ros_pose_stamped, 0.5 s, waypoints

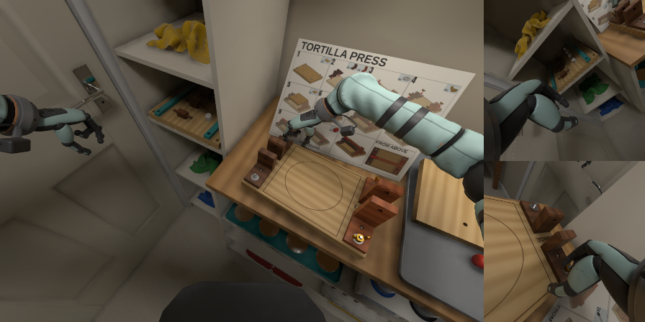R 550 -155 63, 0 0 -100, 20 98 0, 25, tips 13 12 104, 12 62 105, 5 37 63. L 430 336 178, 0 0 -100, -93 36 0, 12, tips 12 -22 104, 13 -57 106, 6 -36 62. Base. Camera 147 0 496, 60 1 -80, 1 -100 0
right_pose: {position: {x: 0.5500, y: -0.1551, z: 0.0635}, orientation: {x: -0.102, y: -0.995, z: 0.001, w: 0.001}}
right_gripper: {position: 0.0252}
right_thumb: {thumb_x: 0.0125, thumb_y: 0.0118, thumb_z: 0.1045}
right_index: {index_x: 0.0120, index_y: 0.0625, index_z: 0.1047}
right_middle: {middle_x: 0.0055, middle_y: 0.0367, middle_z: 0.0626}
left_pose: {position: {x: 0.4303, y: 0.3357, z: 0.1782}, orientation: {x: -0.567, y: 0.824, z: 0.001, w: 0.001}}
left_gripper: {position: 0.0123}
left_thumb: {thumb_x: 0.0124, thumb_y: -0.0216, thumb_z: 0.1044}
left_index: {index_x: 0.0126, index_y: -0.0568, index_z: 0.1057}
left_middle: {middle_x: 0.0056, middle_y: -0.0363, middle_z: 0.0622}
base: {forward: 0.0000, left: 0.0000, turn_left: 0.000}

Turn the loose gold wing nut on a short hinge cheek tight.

right_pose: {position: {x: 0.5865, y: -0.1533, z: 0.0626}, orientation: {x: -0.059, y: -0.998, z: 0.001, w: 0.001}}
right_gripper: {position: 0.0276}
right_thumb: {thumb_x: 0.0126, thumb_y: 0.0119, thumb_z: 0.1045}
right_index: {index_x: 0.0132, index_y: 0.0680, index_z: 0.1055}
right_middle: {middle_x: 0.0054, middle_y: 0.0367, middle_z: 0.0627}
left_pose: {position: {x: 0.4310, y: 0.3374, z: 0.1772}, orientation: {x: -0.567, y: 0.824, z: 0.000, w: 0.000}}
left_gripper: {position: 0.0122}
left_thumb: {thumb_x: 0.0120, thumb_y: -0.0212, thumb_z: 0.1044}
left_index: {index_x: 0.0126, index_y: -0.0575, index_z: 0.1058}
left_middle: {middle_x: 0.0055, middle_y: -0.0367, middle_z: 0.0619}
base: {forward: -0.0002, left: 0.0000, turn_left: 0.000}
